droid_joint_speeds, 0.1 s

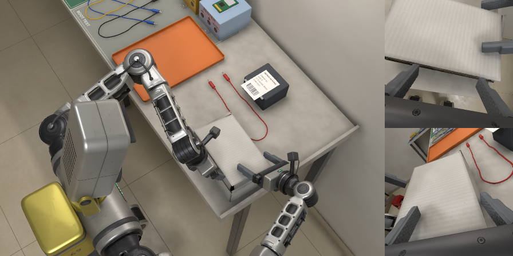R joints 64 33 -57 63 127 -81 -59, 525 -89 99, -16 90 -41, 94 2 -33, 104. L joints 102 11 -94 111 76 -88 100, 402 -30 126, 42 -1 -91, -1 -100 0, 100. Torso joints 383. Base. Camera 39 -503 1450, 25 40 -88, 85 -53 0

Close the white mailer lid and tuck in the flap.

[0.00, 0.00, 0.00, -0.01, 0.00, 0.00, 0.00, 0.05, -0.13, 0.16, 0.07, -0.56, 0.36, -0.02, -0.75, 0.09, -0.001, 0.000, 0.000, 0.00]
